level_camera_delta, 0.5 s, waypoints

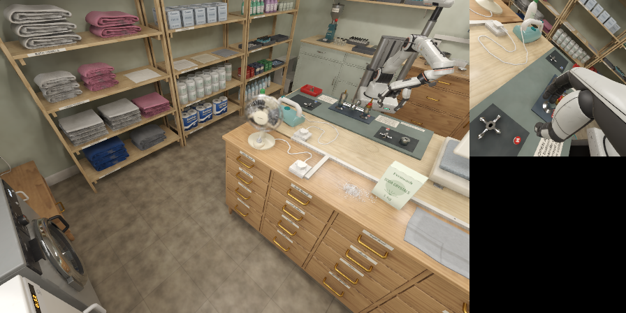R 980 631 1210, -1 100 0, -81 -1 58, 62, tips 21 25 177, 34 108 178, 9 108 178, -14 57 94, -31 56 85. Base. Camera 1662, 2 66 75, 100 -2 0

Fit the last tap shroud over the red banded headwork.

R556572353498431500501t500500500i500500500m500500500r500500500l500500500 B500500500
